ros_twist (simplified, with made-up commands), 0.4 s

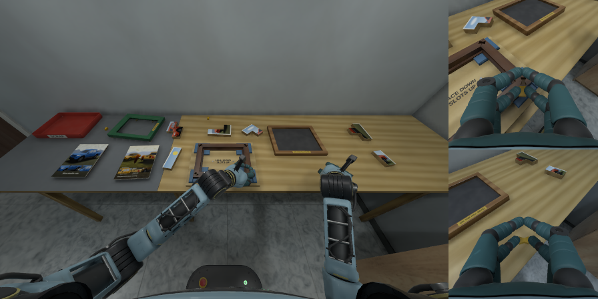R 461 -438 93, 59 -59 -56, -70 -71 0, 0, tips 19 -5 131, 19 8 131, -19 16 131, -19 -13 131. L 474 -95 74, 58 -58 -58, -71 -71 0, 0, tips 19 5 130, 19 -8 130, -19 -11 131, -19 9 131. Base. Head 0 48. Camera 131 -1 592, 67 0 -74, 0 -100 0

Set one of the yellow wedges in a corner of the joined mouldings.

right_twist: {linear: {x: 0.000, y: 0.000, z: 0.000}, angular: {x: 0.00, y: 0.00, z: 0.00}}
right_gripper: {position: 0.000}
right_thumb: {thumb_x: 0.000, thumb_y: 0.000, thumb_z: 0.000}
right_index: {index_x: 0.000, index_y: 0.000, index_z: 0.000}
right_middle: {middle_x: 0.000, middle_y: 0.000, middle_z: 0.000}
right_ring: {ring_x: 0.000, ring_y: 0.000, ring_z: 0.000}
left_twist: {linear: {x: 0.037, y: -0.045, z: -0.008}, angular: {x: 0.00, y: 0.00, z: 0.00}}
left_gripper: {position: 0.000}
left_thumb: {thumb_x: 0.000, thumb_y: 0.000, thumb_z: 0.000}
left_index: {index_x: 0.000, index_y: 0.000, index_z: 0.000}
left_middle: {middle_x: 0.000, middle_y: 0.000, middle_z: 0.000}
left_ring: {ring_x: 0.000, ring_y: 0.000, ring_z: 0.000}
cmd_vel: {linear: {x: 0.000, y: 0.000}, angular: {z: 0.000}}
head: {pan: 0.00, tilt: 0.00}
